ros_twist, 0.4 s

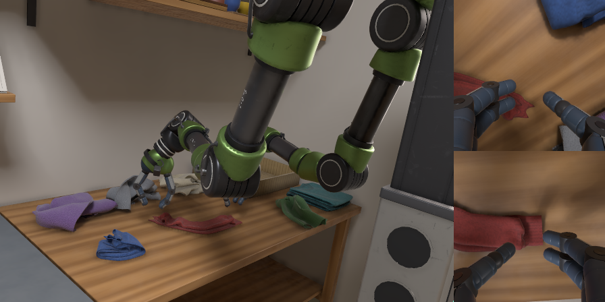R 505 -229 74, 0 0 -100, 0 -100 0, 32, tips 0 -25 145, 12 24 147, -12 24 147. L 584 31 94, 0 1 -100, 71 71 0, 32, tips 0 25 146, 12 -24 147, -12 -24 147. Base. Camera -266 745 533, 63 -74 -23, -74 -66 13

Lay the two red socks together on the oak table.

right_twist: {linear: {x: 0.000, y: -0.001, z: 0.000}, angular: {x: 0.00, y: 0.00, z: 0.00}}
right_gripper: {position: 0.032}
right_thumb: {thumb_x: 0.000, thumb_y: 0.000, thumb_z: 0.000}
right_index: {index_x: 0.000, index_y: 0.000, index_z: 0.000}
right_middle: {middle_x: 0.000, middle_y: 0.000, middle_z: 0.000}
left_twist: {linear: {x: 0.046, y: -0.116, z: -0.053}, angular: {x: 0.01, y: -0.01, z: -0.33}}
left_gripper: {position: 0.032}
left_thumb: {thumb_x: 0.000, thumb_y: 0.000, thumb_z: 0.000}
left_index: {index_x: 0.000, index_y: 0.000, index_z: 0.000}
left_middle: {middle_x: 0.000, middle_y: 0.000, middle_z: 0.000}
cmd_vel: {linear: {x: 0.000, y: 0.000}, angular: {z: 0.000}}
